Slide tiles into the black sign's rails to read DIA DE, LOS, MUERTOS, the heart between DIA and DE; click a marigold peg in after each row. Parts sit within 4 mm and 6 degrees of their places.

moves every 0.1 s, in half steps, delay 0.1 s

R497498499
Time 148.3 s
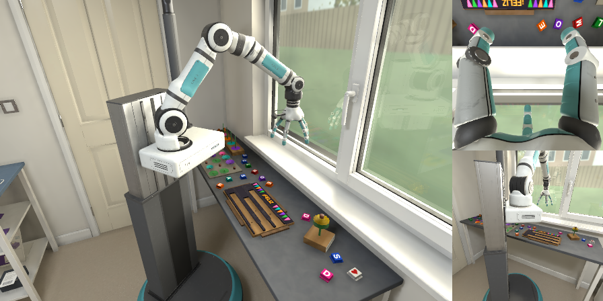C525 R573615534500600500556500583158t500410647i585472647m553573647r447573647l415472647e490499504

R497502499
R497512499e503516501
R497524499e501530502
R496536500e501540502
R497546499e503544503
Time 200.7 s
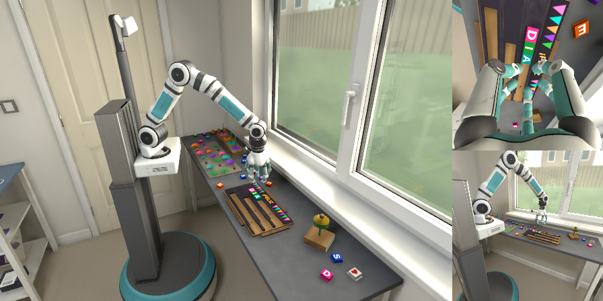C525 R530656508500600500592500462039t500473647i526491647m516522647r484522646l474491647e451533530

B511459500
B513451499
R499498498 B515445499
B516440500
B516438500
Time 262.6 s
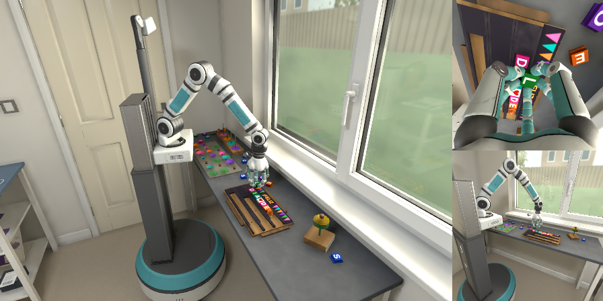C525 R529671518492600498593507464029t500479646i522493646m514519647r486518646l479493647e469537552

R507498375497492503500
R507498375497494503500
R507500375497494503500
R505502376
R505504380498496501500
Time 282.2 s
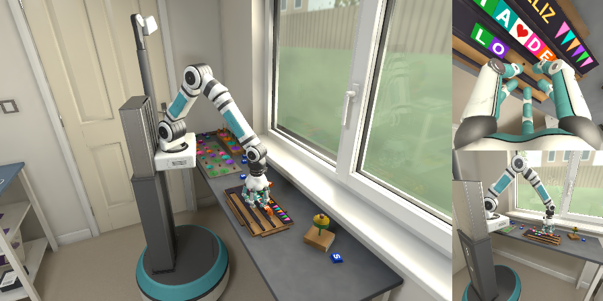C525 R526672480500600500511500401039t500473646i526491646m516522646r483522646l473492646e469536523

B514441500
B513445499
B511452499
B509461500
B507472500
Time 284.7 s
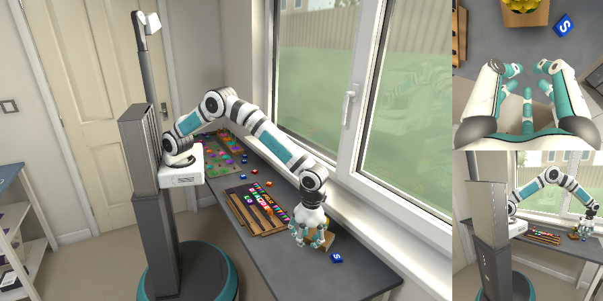C525 R563662413500600501484501401039t500473646i526491646m516522646r483522646l473492646e493554472

R606500508499508498500
R579508511
R545520509
R519532505
R505544502
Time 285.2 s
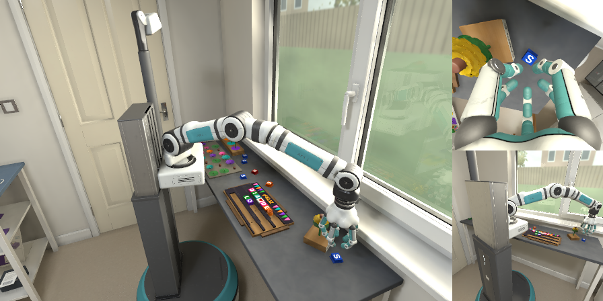C525 R588665414499600500476500403039t500473646i526491646m516522646r483522646l473492646e507576470

R499550503
R498550501
R498536501
R498522501
R499508503
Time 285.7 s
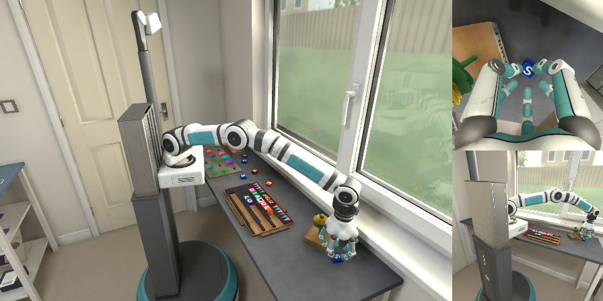C525 R589678414500600500476500403039t500473646i526491646m516522646r483522646l473492646e509583469

hold
hold
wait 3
R497496503
hold
hold
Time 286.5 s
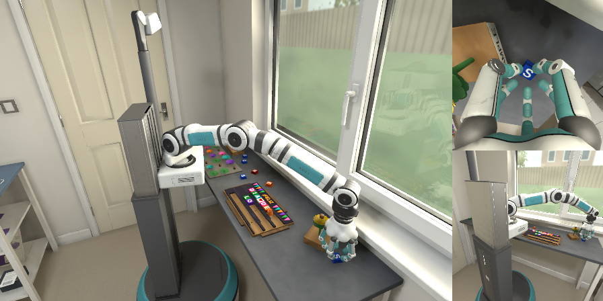C525 R589679414500600500476500403039t500473646i526491646m516522646r483522646l473492646e509584469

hold
R498502501
R497508503
R497518503
R497524503
R499520503
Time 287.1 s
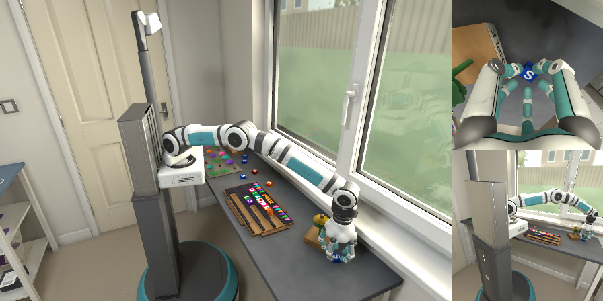C525 R589681415500600500476500403039t500473646i526491646m516522646r483522646l473492646e509584469

R498508501
R498502501
hold
hold
hold
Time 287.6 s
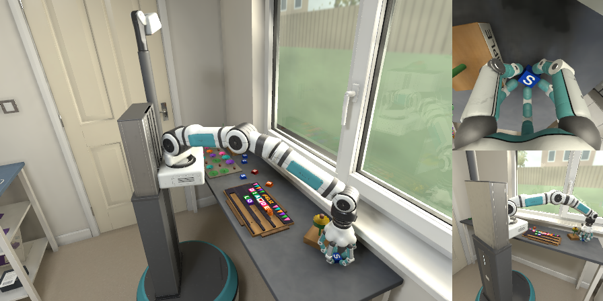C525 R589685415500600500476500403039t500473646i526491646m516522646r483522646l473492646e509587469

Rt500503500i497501500m499498500r502498500l503501500
R496500502500502500500t500504500i496502500m498497500r503497500l504501500
Rt500504500i496502500r503497500l504501500
R498498501t500504500i496502500m498497500r503496500l505501500
Rt500500501i496501500m500501500r503496500l504501500
R499496503t500502499i497501499m499498499r502498499l502501499
R499486503t500505497i493502496m496494497r505494496l506502497
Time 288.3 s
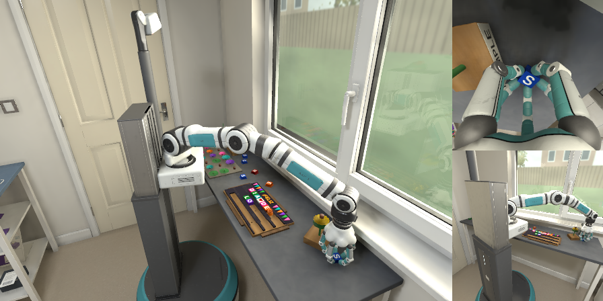C525 R589685415500600500475500403032t500477647i522493647m515520647r486519647l478493647e509587469

R499472503t500508496i490503494m494492496r506492494l508503495
R496450502l509502495
R496432502t500506497i490503495
R487424499498498501500
R471426498
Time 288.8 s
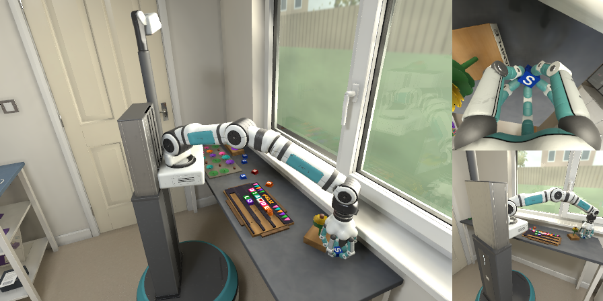C525 R588675415500600500475500403030t500478646i522493646m514519646r486519646l478493646e508581470

R434426489499494503500l509503496
R396426477500490504500m496492496r504496498
R365438465500490504500
R350458461498488505500i489503495r504498499
R356478471499488507500
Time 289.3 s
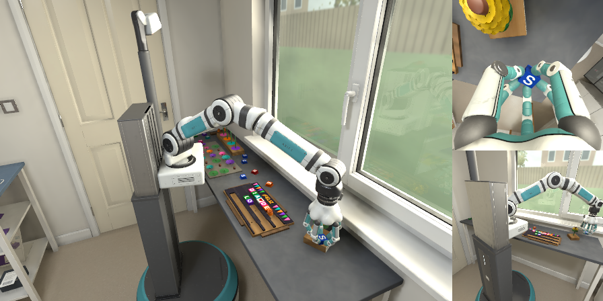C525 R567657410498600499482498402028t500478646i523493646m513520646r487515645l479493646e495556471

R372494490499488507500
R397510525499488507500
R423522560499488507500m496491496r505499499l509502496
R455536598499488507500
R478546630499488507500
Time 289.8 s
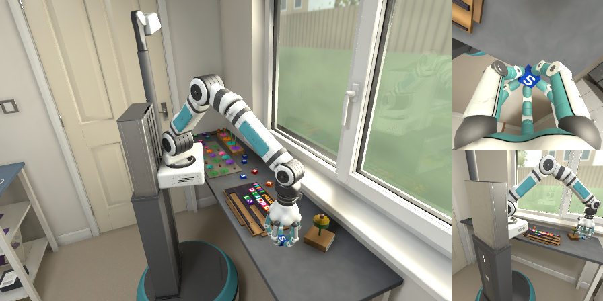C525 R535657412493600497494496400028t500478646i523493647m513520646r487516645l479493646e479540476

R494552651501488506500
R500552655500492504500
R497550634501496502500i489503495m496490496l509501496
R495548603503498501500
R493534560
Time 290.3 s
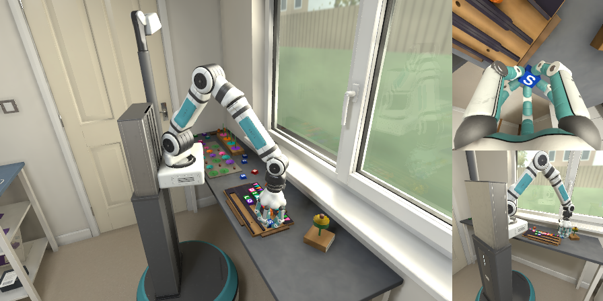C525 R533671450489599495503495400028t500478646i523493647m514520646r488516645l479493646e481534490

R495520524
R498508505m496490495r504500499
hold
hold
hold
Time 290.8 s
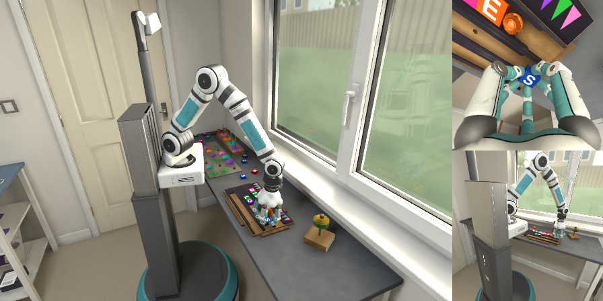C525 R532676458488599496503496400028t500478646i523492647m514519646r488516645l479493646e484535492

hold
Rl508500496
hold
R499500498
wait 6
R498506501497504497500
R499516503496506495500
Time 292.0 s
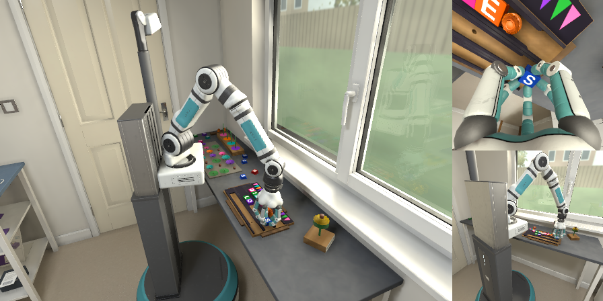C525 R532677458488599496503496400028t500478646i523492647m514519646r488516645l479493646e484535492

R499516503
R498510501i488503494r503501499l508500497
R500504500501500497500
R501502502501500493500
R499502503502500490500
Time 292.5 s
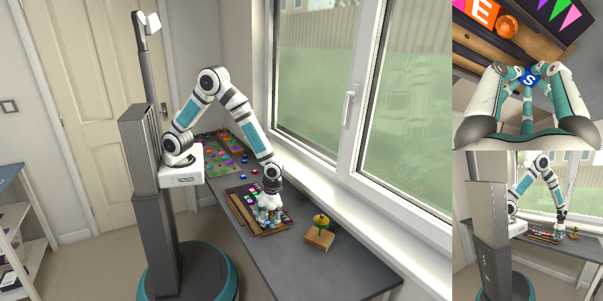C525 R533680458491599495500495400028t500478646i523492647m514519646r488517645l479492646e486536491

R498502501505500487500
R497502499505500487500
R495502498502500490500
hold
hold
